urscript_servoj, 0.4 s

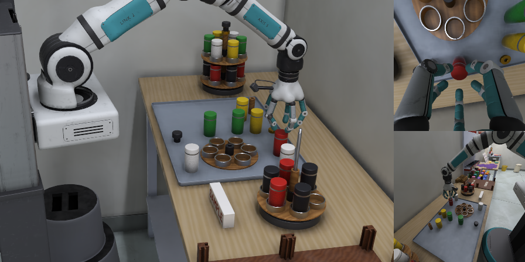R joints 1 51 76 0 53 -13, 708 -6 113, 0 0 -100, 98 20 0, 52, tips 0 -34 147, 32 -10 147, 20 28 146, -20 27 147, -32 -10 146. Torso joints 719. Base. Camera -131 -1327 873, 34 82 -46, 93 -37 3
servoj([0.0108, 0.8887, 1.3290, 0.0037, 0.9191, -0.2194])
rq_move(172)
set_thumb([0.000, -0.034, 0.147])
set_index([0.032, -0.010, 0.147])
set_middle([0.020, 0.028, 0.146])
set_ring([-0.020, 0.027, 0.147])
set_little([-0.032, -0.010, 0.146])
set_torso([0.719])
set_base([0.000, 0.000, 0.0000])

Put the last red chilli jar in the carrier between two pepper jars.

servoj([0.0099, 0.9377, 1.3230, 0.0038, 0.8770, -0.2187])
rq_move(187)
set_thumb([0.000, -0.028, 0.147])
set_index([0.026, -0.009, 0.146])
set_middle([0.018, 0.025, 0.146])
set_ring([-0.017, 0.023, 0.147])
set_little([-0.028, -0.009, 0.146])
set_base([0.000, 0.000, -0.0004])
